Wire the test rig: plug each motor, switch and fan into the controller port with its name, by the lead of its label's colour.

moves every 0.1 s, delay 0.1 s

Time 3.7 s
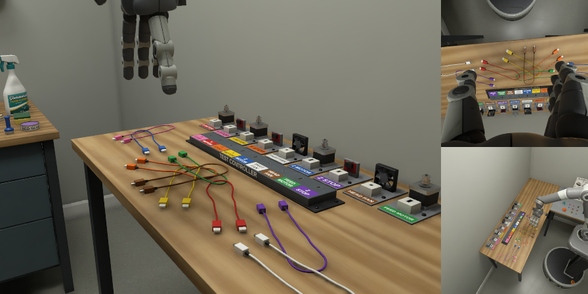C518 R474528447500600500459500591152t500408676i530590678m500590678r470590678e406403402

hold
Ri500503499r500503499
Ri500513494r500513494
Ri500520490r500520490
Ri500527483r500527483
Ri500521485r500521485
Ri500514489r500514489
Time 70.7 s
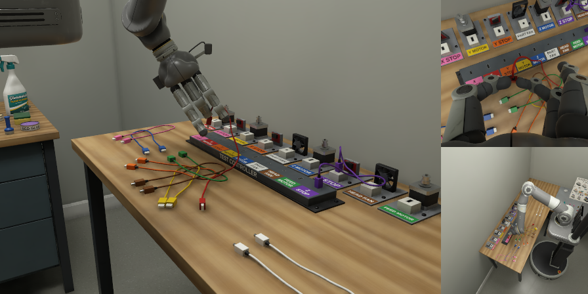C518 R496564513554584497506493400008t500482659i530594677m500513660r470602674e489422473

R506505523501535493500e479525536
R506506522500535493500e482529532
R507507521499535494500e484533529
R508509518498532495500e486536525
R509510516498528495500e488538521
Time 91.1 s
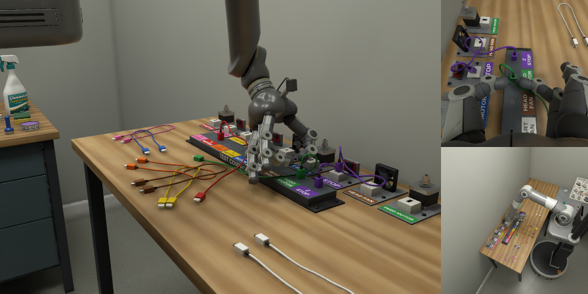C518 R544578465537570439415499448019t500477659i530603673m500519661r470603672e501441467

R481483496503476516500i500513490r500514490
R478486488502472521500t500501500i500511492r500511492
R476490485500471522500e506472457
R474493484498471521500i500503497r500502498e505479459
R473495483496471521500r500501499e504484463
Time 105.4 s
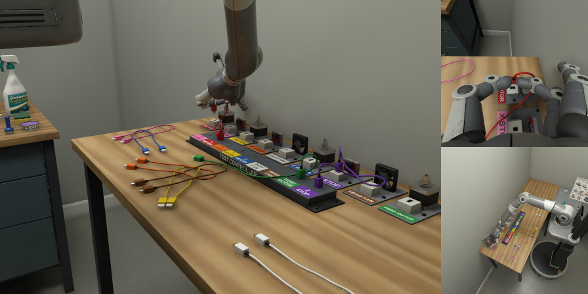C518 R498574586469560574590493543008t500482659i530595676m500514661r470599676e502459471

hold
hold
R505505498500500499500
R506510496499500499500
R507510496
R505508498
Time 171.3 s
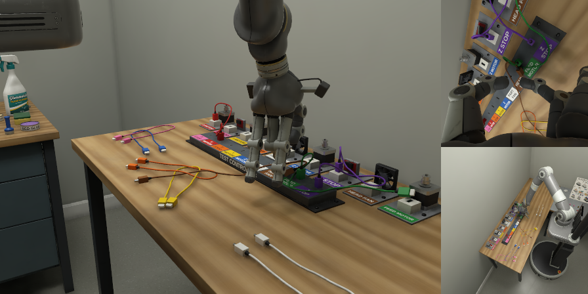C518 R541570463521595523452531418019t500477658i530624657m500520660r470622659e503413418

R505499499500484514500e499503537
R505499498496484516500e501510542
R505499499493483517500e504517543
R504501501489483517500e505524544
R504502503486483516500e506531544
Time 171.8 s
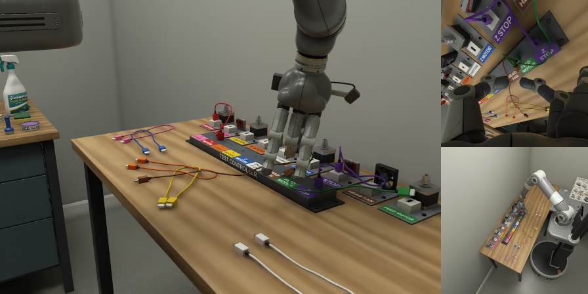C518 R542570462486597519473514405019t500477658i530624657m500520660r470622659e502416436

R503503503487486514500e504531539
R503503504489490510500
R501503503492493507500
R500502502496496504500
R500502500498498502500
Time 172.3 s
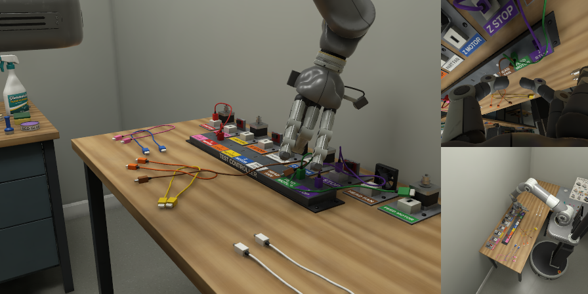C518 R543571463465594494492491401019t500477658i530624657m500520660r470622659e504430454

hold
hold
hold
hold
R500504501496503500500
R500508503491506500500
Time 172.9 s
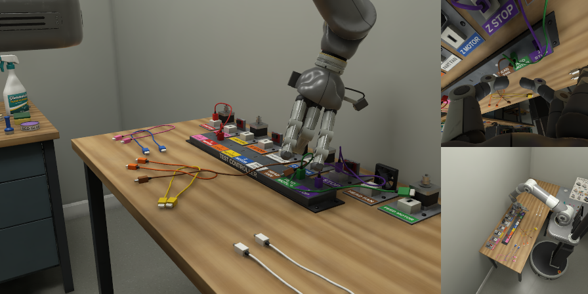C518 R543571463464593493494490401019t500477658i530624657m500520660r470622659e504432455

R500511504488506500500
R500512503488506500500
R499512501491505500500
R500512500494503500500
R500513500497502500500
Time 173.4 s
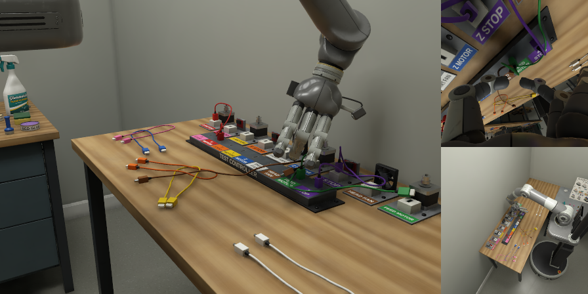C518 R543577464463591480483472406019t500477658i530624657m500520660r470622659e502442465

R500512501
R500509500
R500505500
hold
R500501500
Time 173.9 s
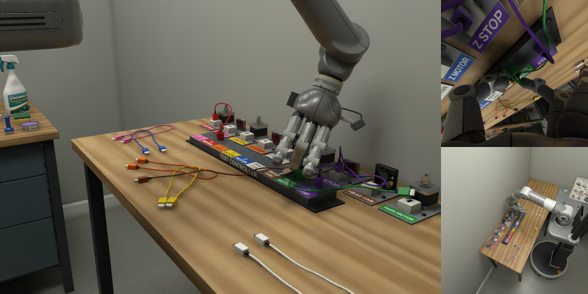C518 R543582464462590478481469407019t500477658i530624657m500520660r470622659e503447466

Rt500504500m500495500r500502498
R500500500t500505500
Rt500505500m500495500
Rt500504500m500495500r500503497
Rt500504500m500495500
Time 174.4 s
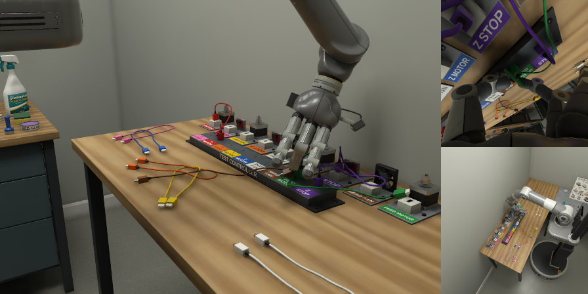C518 R543582464462590478481469407010t500481658i530624657m500515660r470621660e503447466

Rt500501499m500497498
Rt500506496i500495504m500489494r500501499
Rt500510494i500493506m500483490r500497502
Rt500512493i500492506m500481489r500494505
R500496500i500492506r500493505
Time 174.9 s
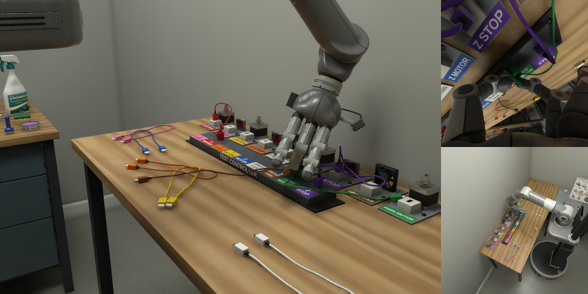C518 R543582464462590478481469407005t500483658i530621660m500512660r470618663e503447466

R500492500i500492506m500481488r500495503
R500486500t500513492i500492505r500496503
R500481500i500492505m500481488r500493504
R500478500i500492505
R500480500i500492505r500496502
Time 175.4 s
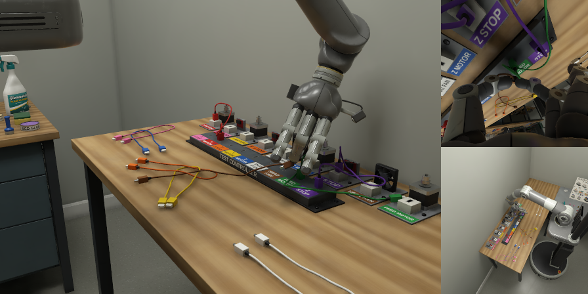C518 R543577464463590478481470407004t500483659i530608669m500511660r470609670e502442466

R500488500i500492505r500495503
R500496500i500491504r500494503
hold
hold
Ri500499501r500497501
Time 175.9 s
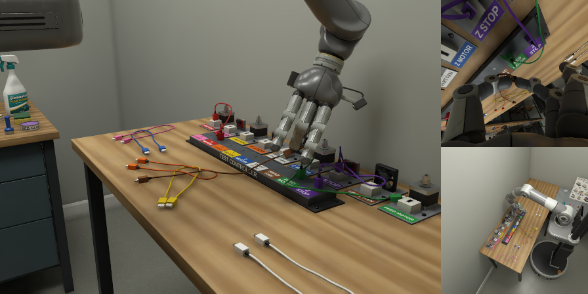C518 R543571464462590478481469407004t500483659i530595676m500511660r470598675e501438466

hold
Rr500497501
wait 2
R493495496500494502500
R484490492501488505500
R471493486501481509500e495486498
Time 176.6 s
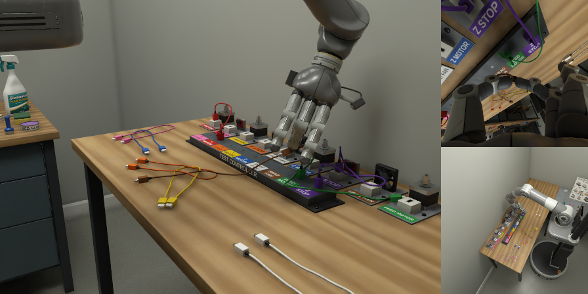C518 R541570463462589476488469406004t500483659i530595676m500511660r470595676e500437466

R461499480501475512500
R457507477500472513500
R458513477500470514500
R460520477500469514500
R465523478499470514500
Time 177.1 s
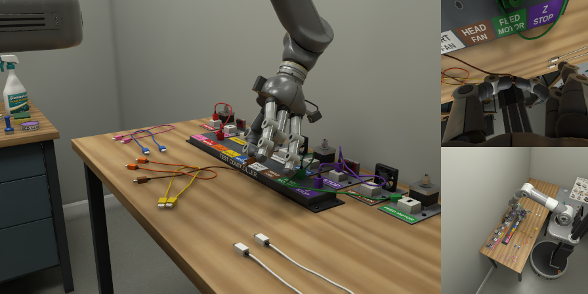C518 R520572450459580457541474413004t500483659i530595676m500511660r470595676e497433468

R472525481499473514500
R480525485500477512500
R488523489500482509500
R494518493499486507500
R497512497499491504500
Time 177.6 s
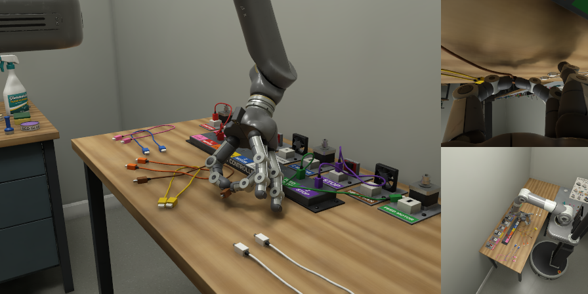C518 R508585441466571439579487440004t500483659i530595677m500511660r470595676e496443475

R499508500500495502500
hold
hold
hold
hold
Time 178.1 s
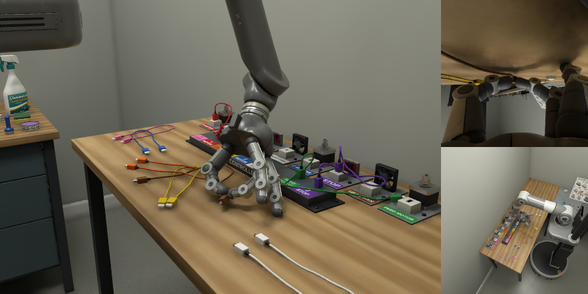C518 R508587440469570436583486445004t500483659i530598675m500511660r470595676e494447479

hold
Rt500507496i500498501m500490495
Rt500501500i500500501m500499500
Rt500498500i500499500m500501500
Rt500497500i500499500m500503500
Rt500495500i500499500m500505500
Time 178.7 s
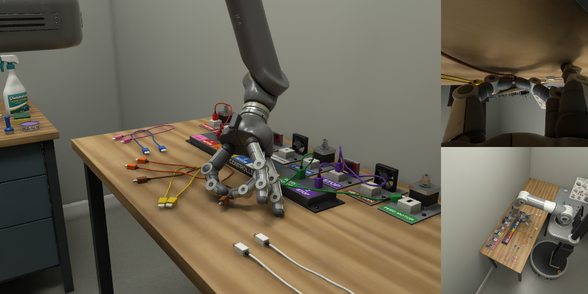C518 R508588440469570436583487446004t500483659i530600674m500511660r470595676e494447479

Rt500494500i500505497m500508500r500509496
Rt500496499i500515491r500519490
R501502500t500498499i500516490r500519489
Ri500521484r500515490
Ri500514489r500511491
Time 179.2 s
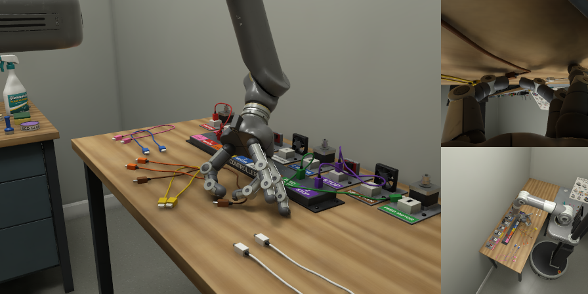C518 R508588441468570436583488446019t500477658i530612666m500519660r470611668e495447478

R499498500i500507494r500509492
R500494500r500506494
R500487500t500501500i500499501r500504497e500488496
R500480500
R499478496504499498500
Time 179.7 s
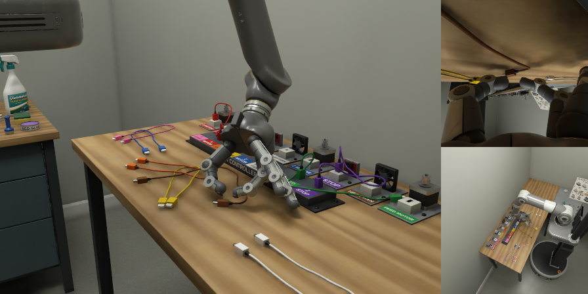C518 R508585440468570437583489446019t500477658i530625657m500520660r470624657e495445477

R496479489512497494500
R493482486516497492500
R491485488515499492500
R492490493511500494500
R495494497506501496500r500500499
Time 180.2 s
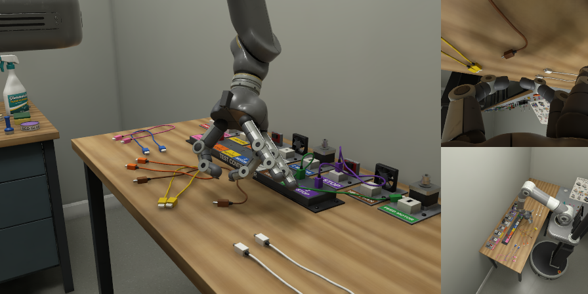C518 R506575436478584451584492447018t500478658i530625657m500520660r470624657e492423468

R498498498503501498500
Rr500501498
Rr500503497
Rr500503497
hold
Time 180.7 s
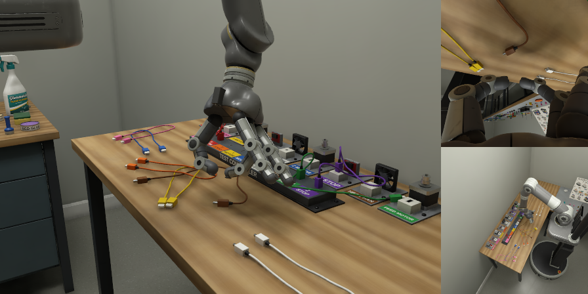C518 R504574435480588457584492446018t500478658i530625657m500520660r470620661e491418464

Rr500503497
Rr500503497
Rr500506495
hold
R500501500500504500500r500507493
R500503501501511500500r500503497
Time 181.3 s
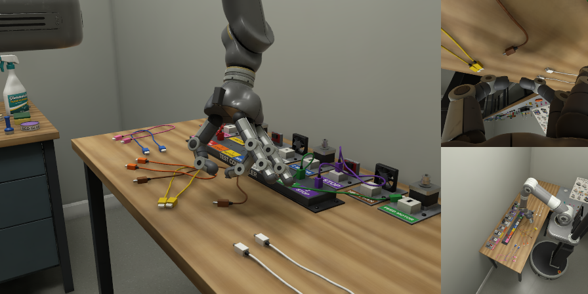C518 R504574435480588457584492446018t500478658i530625657m500520660r470622660e491418464

R500504502501519500500r500502498
R499503503501527500500
R498501504501533500500r500505496
R498499504500536500500e515501469
R498498504500536500500r500502498
